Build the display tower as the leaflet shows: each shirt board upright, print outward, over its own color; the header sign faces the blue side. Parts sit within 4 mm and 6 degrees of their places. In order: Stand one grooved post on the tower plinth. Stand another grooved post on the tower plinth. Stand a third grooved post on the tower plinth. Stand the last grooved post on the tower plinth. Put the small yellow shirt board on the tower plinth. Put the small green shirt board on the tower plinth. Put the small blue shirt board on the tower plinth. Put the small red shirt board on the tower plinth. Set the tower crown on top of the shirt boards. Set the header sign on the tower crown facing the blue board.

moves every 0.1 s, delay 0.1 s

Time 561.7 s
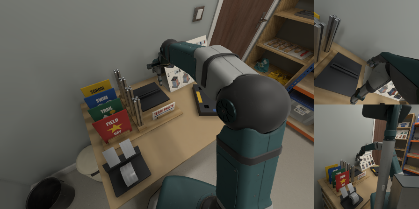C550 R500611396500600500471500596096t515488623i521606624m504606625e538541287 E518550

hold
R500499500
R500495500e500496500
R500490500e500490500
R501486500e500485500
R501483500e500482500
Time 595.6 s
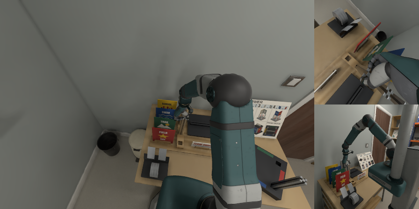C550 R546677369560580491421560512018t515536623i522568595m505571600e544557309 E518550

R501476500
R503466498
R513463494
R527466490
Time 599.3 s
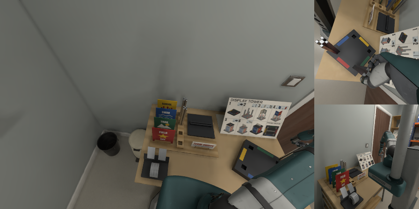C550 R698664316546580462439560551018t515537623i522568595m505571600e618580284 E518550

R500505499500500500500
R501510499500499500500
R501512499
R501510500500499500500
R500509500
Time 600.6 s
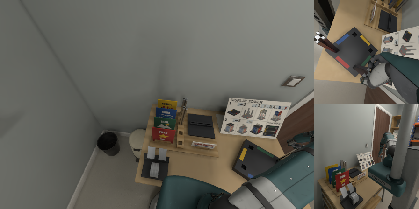C549 R699671316547580463438560550017t515536623i522567594m505570599e620583285 E518550

R500502500
R501498500t501509498
R502490500t500509497
R503482501
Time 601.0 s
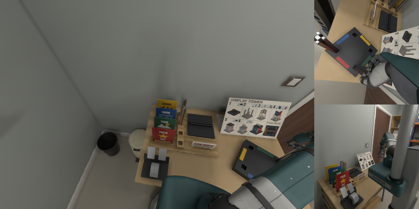C550 R698671315547580462438560550017t516536623i522568595m505570600e619583284 E518550

R503482501
R503488501
R502494501
hold
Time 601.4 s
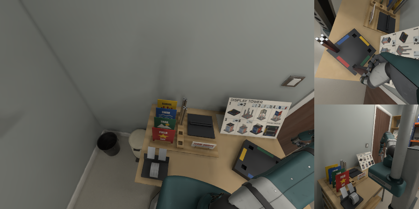C550 R700664316547580462438560550017t516536623i522568595m505570600e619583284 E518550

hold
R500500500
hold
hold
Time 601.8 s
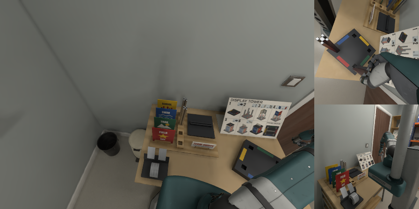C550 R700664316547580462438560550017t516537623i522568595m505570600e619583284 E518550

hold
R497503500
R495507499
R493510499
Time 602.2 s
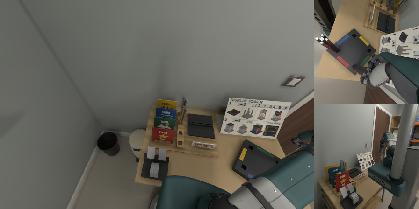C550 R699666316547580462438560550017t516537623i522568595m505570600e619582284 E518550

R493511499
R496510500
R499508500
R499508500
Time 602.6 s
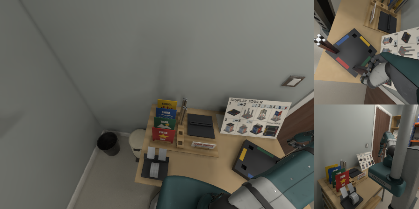C550 R697670316547580462438560550017t516537623i522567595m505570600e619582285 E518550

R499508499
R500507500
R500506500
R500504500
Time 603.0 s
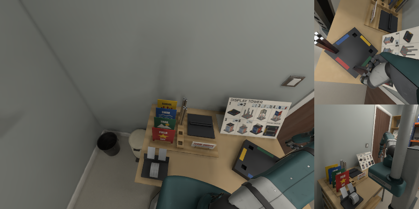C550 R697673316547580462438560550017t516537623i522567595m505570600e619583285 E518550

hold
hold
hold
R504503497
R507505494
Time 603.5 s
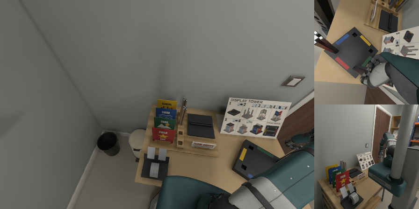C550 R698674315547580462438560550017t516536623i522567595m505570600e620584285 E518550

R510509491
R510511492
R506511495
R502508498t501509497
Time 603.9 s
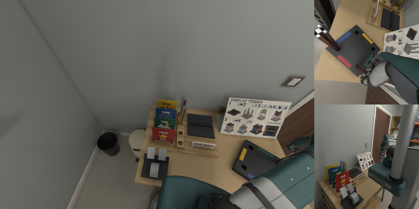C550 R701678312547580462438560550017t516536623i522567594m505570599e622588284 E518550

Rt501507498
hold
R501502500
Rt500508497
Rt501491501m500499500
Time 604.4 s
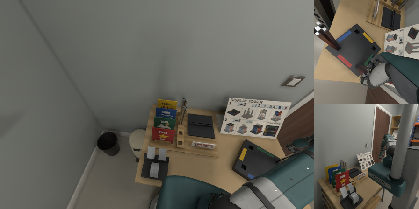C550 R701679312547580462438560550017t516535623i522567594m505570599e622589284 E518550

Rt503490501
Rt504487501m500501500
Rt502490501m500501500
Rt499499500
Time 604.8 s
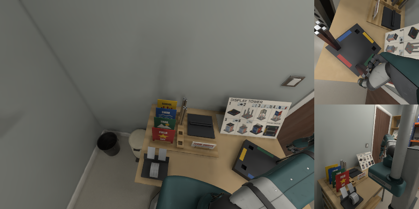C550 R701679312547580462438560550028t519524624i522566595m505570599e622589284 E518550

Rt498504500
hold
Rt499504499
hold
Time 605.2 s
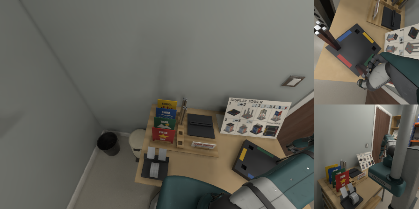C550 R701679312547580462438560550025t517528623i522566595m505570599e622589284 E518550

hold
R499495501
R498487501
R497474501
R495465502t500499500
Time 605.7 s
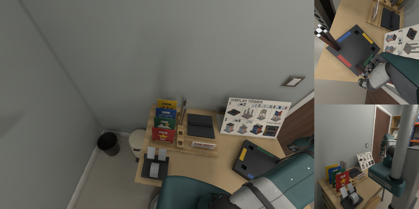C550 R701674312547580462438560550025t517528623i522566595m505570599e621585283 E518550

R482463510500498500500t499496501
R466469519500496500500t498495501
R452481526500495500500t498495501
R445493529500495501500
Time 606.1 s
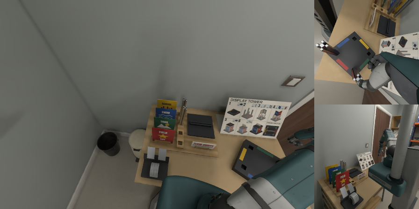C550 R688661320549580465436560547029t516524624i522566595m505570599e612570285 E518550

R442500530499495501500
R442501530500495501500t500499500
R443500530500494500500t500499500
R443500530500494500500
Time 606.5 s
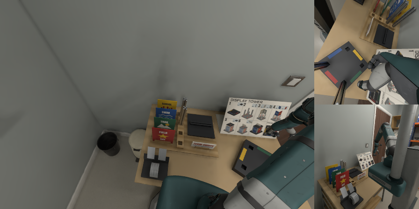C550 R664661332552580469432560542031t515522624i522566595m505570599e599560289 E518550

R442500530500494501500
R442500530499494501500
R443500531500494500500
R443500530500495500500
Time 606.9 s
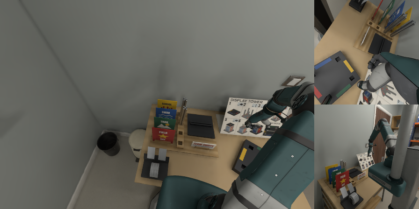C550 R639661345554580474429560536031t515522624i522566595m505570599e587554294 E518550

R443500530500495500500
R443500530500494500500
R443500530500494500500
R443500531500494500500
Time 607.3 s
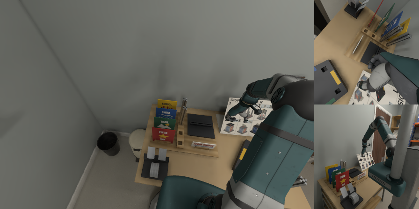C550 R615661358556580478426560530031t515522624i522566595m505570599e575552299 E518550

R443500531499494500500
R444500531500494500500
R443500530500494500500
R443500530500494500500
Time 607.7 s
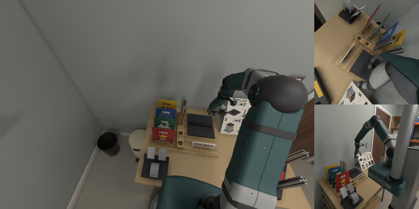C550 R591661371558580483423560523031t515522624i522566595m505570599e565554304 E518550

R443501531500495500500
R444501531500495500500
R444501530500494500500
R446501529500494500500
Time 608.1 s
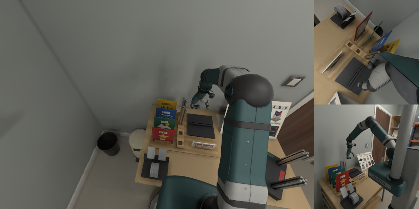C550 R567661384559580487422560516031t515522624i522566595m505570599e554560312 E518550

R452504525501495500500
R462507520501496500500
R477510513
R489511506
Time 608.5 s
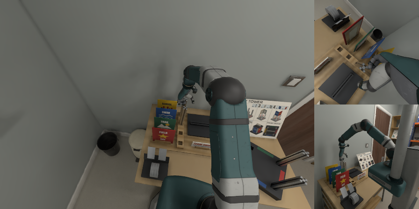C550 R551664393560580491421560512031t515522624i522566595m505570599e547567317 E518550

R497507502500499500500
hold
hold
hold
hold
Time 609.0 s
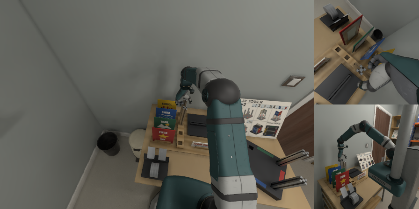C550 R550665393560580491421560511031t515522624i522566595m505570599e546568318 E518550

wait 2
R500504497
R499509494
R499515493
R499520493
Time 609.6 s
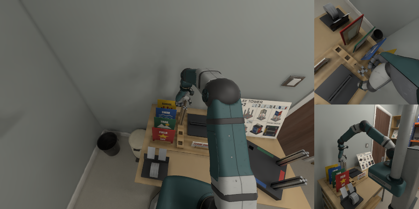C550 R549669391560580491421560511031t515522624i522566595m505570599e546568318 E518550

R500523495
R500521498
R501516500
R502510500
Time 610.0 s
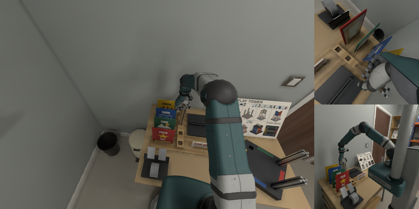C550 R549677390560580491421560511031t515522624i522566595m505570599e546571320 E518550

R502505499
hold
hold
hold
Rt500507500
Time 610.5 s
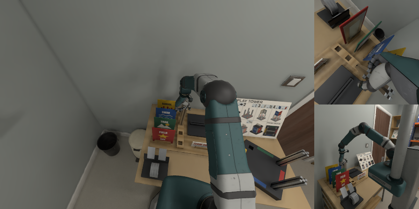C550 R550679390560580491421560511031t515522624i522566595m505570599e546571321 E518550

Rt498508500
Rt500514498
Rt501514497
Rt502514496
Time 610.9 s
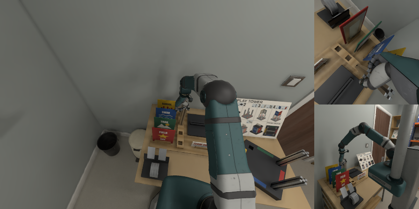C550 R550679390560580491421560511020t515533623i522567595m505570599e546571321 E518550

Rt501514496
hold
Rt501513496m500499500
Ri500499499
hold
Rt502512497
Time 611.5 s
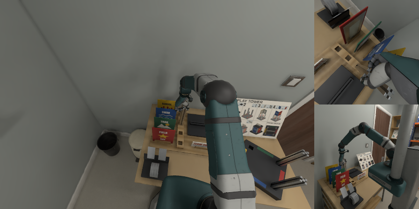C550 R550678390560580491421560511018t515536622i522568595m505571599e546571321 E518550

hold
hold
hold
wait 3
R501496500
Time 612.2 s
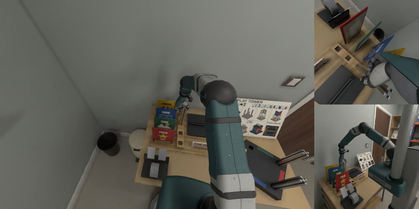C550 R550678390560580491421560511018t515537623i522568594m505572599e546571321 E518550

R501489500
R501477500
R502467497
R510462490
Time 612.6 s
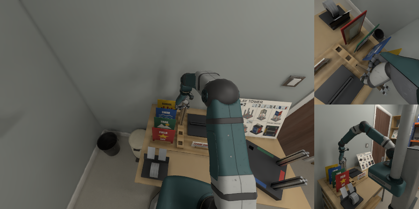C550 R550670390560580492421560511017t516538623i522569594m505572599e546567317 E518550

R521466481
R533476470
R541486462
R545490459
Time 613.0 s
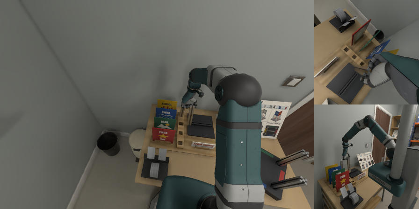C550 R563659378560580492421560511017t516538623i522569594m505572599e552555307 E518550

R545491459
R545491458
R545492458500501500500
R546492459500502500500
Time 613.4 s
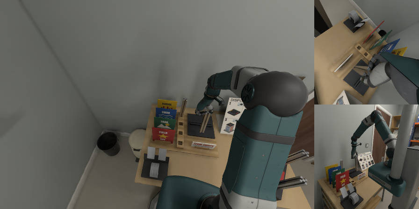C550 R582656361560580492421560512017t516538623i522569594m505572599e559545294 E518550

R546493459499504500500
R546495459499506500500
R546497459499508500500
R546500460500512500500
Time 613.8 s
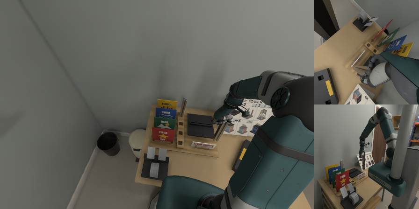C550 R601654343559580487422560518017t516538623i522569594m505572599e566541284 E518550

R546503462500516500500
R547508463500521500500
R547512463500523500500
R546515463500521500500
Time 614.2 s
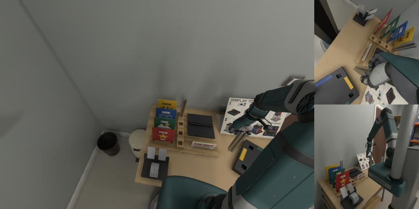C550 R621657327553580472430560539017t516538623i522569594m505572599e574541280 E518550

R543517464500517500500
R537516469500511500500
R531515475500507500500
R522511482
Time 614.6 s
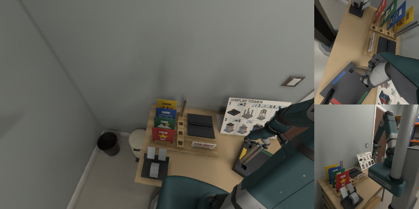C550 R636663313547580462438560550017t516538623i522569594m505572599e583544278 E518550

R513507489500502500500
R506503495
hold
hold
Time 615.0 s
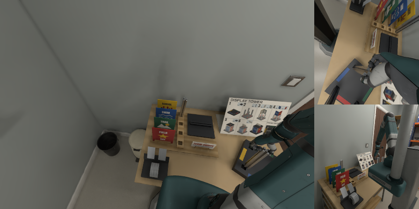C550 R640665310546580461439560551017t516538623i522569594m505572599e586545278 E518550

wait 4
R497504500500501500500
R495508499
R495510499500501500500
R497509500500501500500
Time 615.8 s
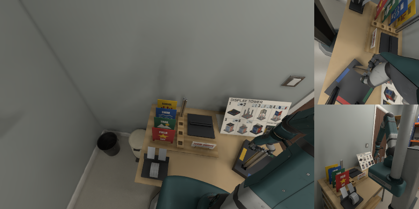C550 R638668310546580461439560552017t516538623i522569594m505572599e587546279 E518550

R499509500
R499509500
R500508500
R500507501
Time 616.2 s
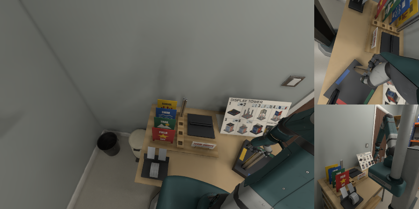C550 R638672310545580460440560552017t516538623i522569594m505572599e588547280 E518550

R500504500
R500502500
hold
hold
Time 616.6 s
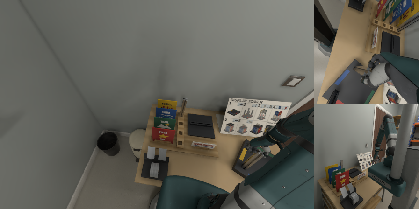C550 R638673310546580461440560552017t515538623i522568594m505572599e589548281 E518550

R504502497
R508504494
R510508492
R510511492
R507511495
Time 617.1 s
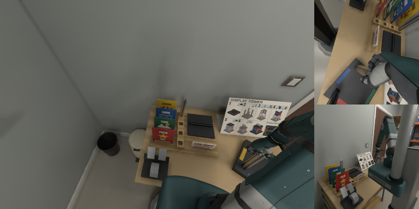C550 R641675308545580461439560552016t515538623i522568593m505572598e592550281 E518550

R503509498
hold
R500502500
hold
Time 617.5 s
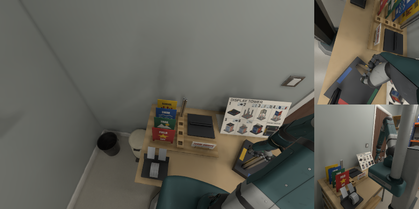C550 R642678307545580461440560552016t516538623i522567593m505571598e594551281 E518550

hold
Rt503493500i500499500m500499500
Rt505493500i500499500
Ri500501500m500501500
Rt504496500i500501500m500501500
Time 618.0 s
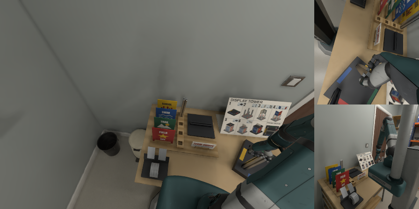C550 R642679307545580461440560552021t520532623i522567593m505570598e594551281 E518550

Rt500498500
Rt499499500
Rt498500500
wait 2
R499495501
R498488501
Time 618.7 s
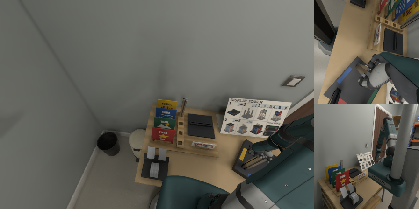C550 R642678307545580461440560552023t519531623i522567593m505571598e593551281 E518550

R498476501
R496466503
R487465515500498500500
R476470528500496500500
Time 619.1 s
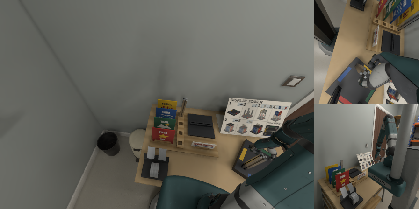C549 R641667308546580461440560552023t519531623i522567593m505571598e586545278 E518550

R467482540500494500500
R462494546500493500500
R460500548499493501500
R460501548500493500500
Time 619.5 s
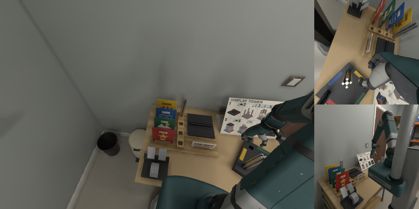C550 R627661325549580465435560547023t519531623i522567593m505571598e578544283 E518550

R460501548500492500500
R460500548500492500500
R460501548500492500500
R460501548500493500500
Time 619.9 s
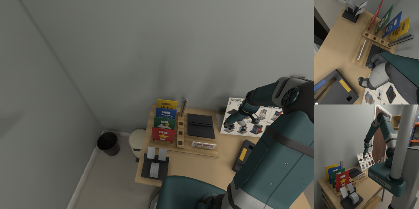C550 R610661346553580471430560539023t519531623i522567593m505571598e572547293 E518550

R460501549500493500500
R459501549501492500500
R459501548501492500500
R460501548501492500500
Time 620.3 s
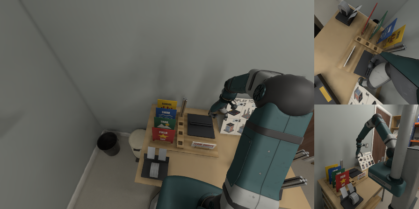C550 R592661366555580477426560531023t519531623i522567593m505571598e565553303 E518550

R460501549500493500500
R460501549500493500500
R460501548501492500500
R460501548501492500500
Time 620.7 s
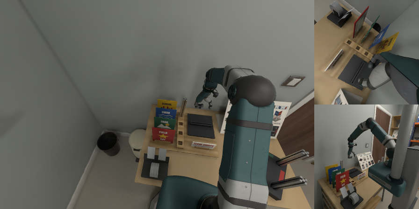C550 R575661387558580482423560523023t519531623i522567593m505571598e557564315 E518550

R461501547501492500500
R462502546500493500500
R467505540500494500500
R474508532501495500500
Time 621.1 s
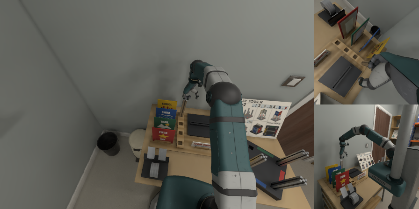C550 R559661406559580488422560514023t519531623i522567593m505571598e550583327 E518550

R485511519
R494511509501498500500
R499506503
hold
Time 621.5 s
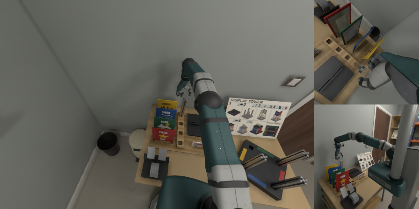C550 R553665414560580491421560511023t519531623i522567593m505571598e548594330 E518550

R500500500
hold
hold
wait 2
R500504497
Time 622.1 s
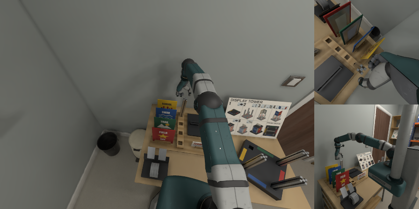C550 R553665414560580492421560511023t519531623i522567593m505571598e548594330 E518550

R499508494
R498515492
R498520492
R499522496
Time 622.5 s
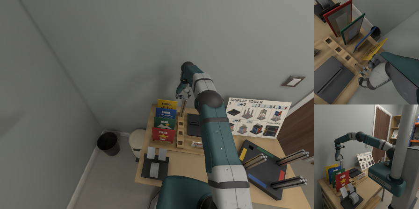C550 R553671411560580492421560511023t519531623i522567593m505571598e547590330 E518550

R501521499
R502516499
R503510499
R502505499
